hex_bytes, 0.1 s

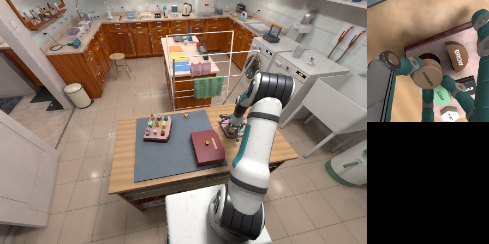R 344 781 607, 0 100 -1, 88 0 47, 37, tips 0 -25 146, 88 -29 145, 16 22 146, -16 22 146, -89 -29 145. Base. Camera 839, 0 76 65, 100 0 0

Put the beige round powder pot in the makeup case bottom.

7F97FD818800800800DC7800800800800800800800800800800800800800800800800800800
